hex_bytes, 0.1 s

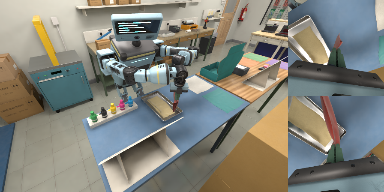R 227 578 688, 4 100 4, 99 -4 -10, 2. L 248 578 863, 5 100 2, 100 -5 -9, 2. Base. Camera 740, 0 63 78, 100 1 0

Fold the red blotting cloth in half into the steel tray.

8518287FE7EC82376DF8D84B7C680D7FC7F676AF89800800800
